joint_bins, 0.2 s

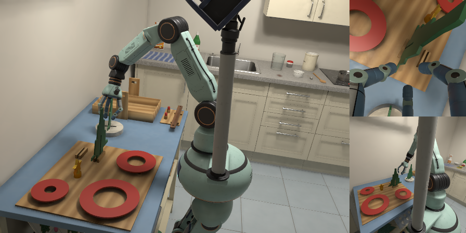R joints 19 26 103 34 58 -40, 473 -44 197, 5 46 -88, 100 -1 5, 41, tips 0 -29 147, 25 14 146, -24 14 146. Torso joints 315. Base. Camera -31 1292 869, 12 -90 -42, -98 -18 10

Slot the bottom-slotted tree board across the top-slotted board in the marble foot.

126 131 130 130 123 126 73 128 128 128 128 128 128 128 128 128 128 128 128 128
